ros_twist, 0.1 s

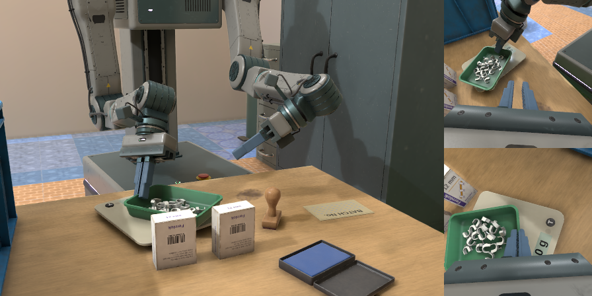R 544 -297 49, 42 -37 -83, -82 -54 -17, 2. L 592 -89 115, -42 -69 -60, -77 62 -18, 15. Camera 1373 -608 390, -82 50 -27, 52 85 0

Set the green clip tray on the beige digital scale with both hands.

right_twist: {linear: {x: -0.028, y: 0.003, z: 0.000}, angular: {x: -0.01, y: -0.01, z: -0.64}}
right_gripper: {position: 0.003}
left_twist: {linear: {x: 0.001, y: 0.012, z: 0.003}, angular: {x: 0.00, y: 0.00, z: 0.00}}
left_gripper: {position: 0.015}
